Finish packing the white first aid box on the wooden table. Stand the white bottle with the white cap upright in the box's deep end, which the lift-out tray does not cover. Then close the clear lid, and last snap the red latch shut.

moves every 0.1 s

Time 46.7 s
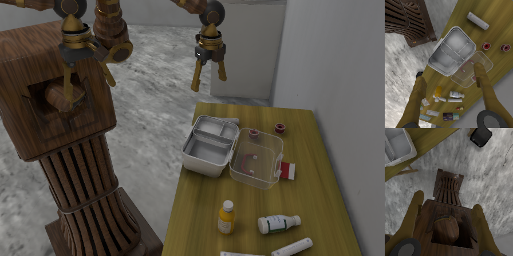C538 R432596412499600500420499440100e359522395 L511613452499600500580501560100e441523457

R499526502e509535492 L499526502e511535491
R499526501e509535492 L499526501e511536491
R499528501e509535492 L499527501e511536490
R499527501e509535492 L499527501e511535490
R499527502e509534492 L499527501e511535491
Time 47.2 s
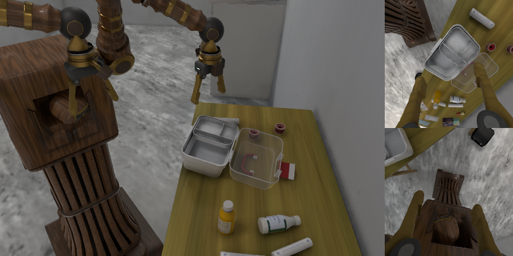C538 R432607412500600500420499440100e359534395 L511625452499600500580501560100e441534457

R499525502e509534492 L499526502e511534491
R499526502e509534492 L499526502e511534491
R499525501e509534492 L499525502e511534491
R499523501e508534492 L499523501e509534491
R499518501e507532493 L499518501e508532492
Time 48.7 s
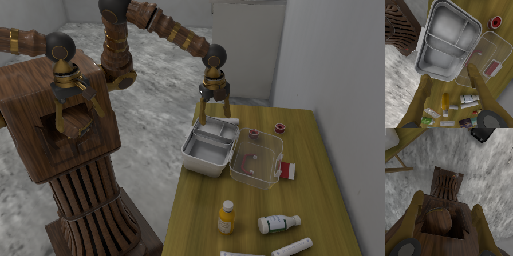C538 R417620412500600500420500440100e348547393 L518640441506600498595495532076e444551457

R451499501e469508471 L528513450500542488500
R467499501e483508477 L528514450501542487500
R482499501e496507484 L529515449502542487500
L529516450503542487500
L529517449504542487500e533532476
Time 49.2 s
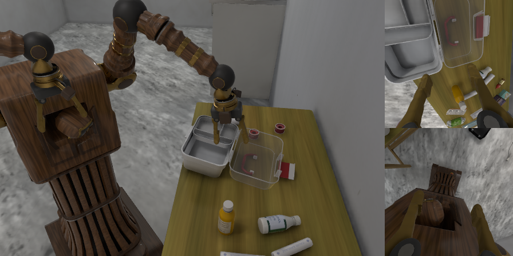C538 R407620412500600500420500440100e337548388 L530646419520598493594479472076e453556454

L528518449505542486500e532536474
L528519449506541485500
L528520450508541485500
L529521450509541484500
L528522450510540484500
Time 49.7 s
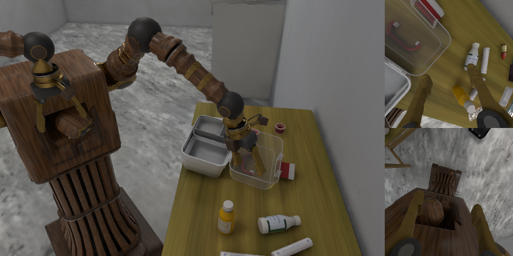C538 R407620412500600500420499440100e337548388 L542655398533593487557469423076e463567446

L528523451511539483500
L527524451512539483500
L526524453513538483500
L523522458512534485500
L519519466510528487500
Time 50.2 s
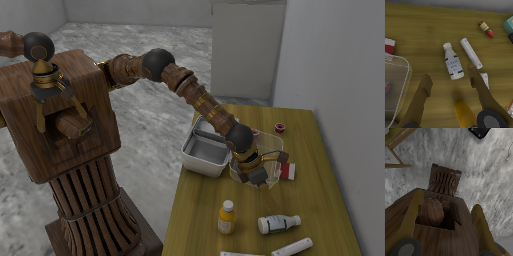C538 R407620412500600500420499440100e337548388 L553664378545588482504478402076e472585437

L512512479507518491500
L505506491503510494500
hold
hold
hold
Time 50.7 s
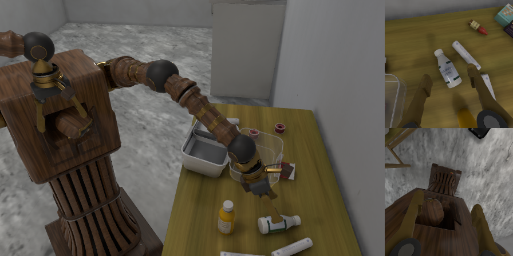C538 R407620413500600500420499440100e337548388 L556667373548585480490483402076e474592435

hold
hold
hold
R499499503 L497498503
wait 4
L499506503
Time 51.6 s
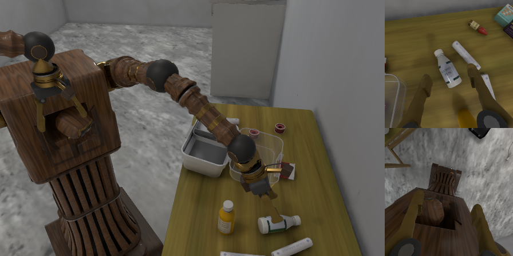C538 R407620413499600500420499440100e337548388 L555667373548585480490483402076e474592435

L500513502
R499499501 L502521501
L503525500
L503528501500499500500
L503529501
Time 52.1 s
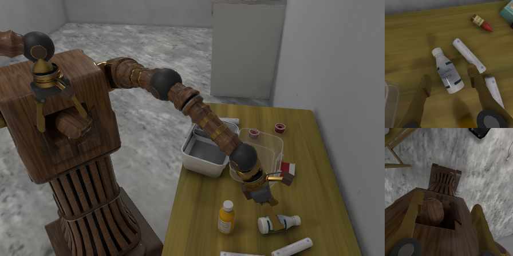C538 R407620413500600500420499440100e337548388 L557674372548585480490483402076e477599434

L503526502
L501522503500500500500
R499499502 L499513504
hold
hold
